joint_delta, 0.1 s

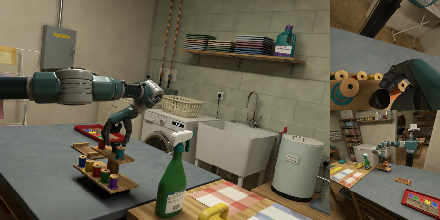R joints 102 39 -108 49 130 -115 -132, 560 -297 164, 0 0 -100, -82 57 0, 38, tips 15 20 125, 24 73 125, 6 73 125, -10 40 66, -22 39 60. Torso joints 675. Base. Camera -59 -1075 454, 73 67 -15, 68 -72 15

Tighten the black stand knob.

R500499499499499500501500t500500500r500500500l500500500 B500500500
